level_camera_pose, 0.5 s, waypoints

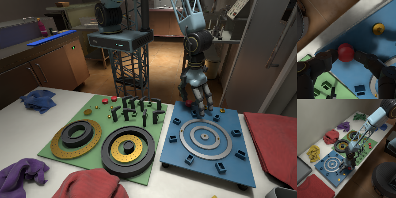R 192 445 575, 2 100 -3, 58 -4 -82, 29, tips 0 -28 175, 30 99 174, 0 24 177, -30 99 174. Camera 533, -2 60 80, 100 3 0
R548611394502600497558496418029t500500500i500500500m500500500r500500500

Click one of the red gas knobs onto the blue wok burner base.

R548616394502600497558496418013t500535484i500496502m500452472r500496502
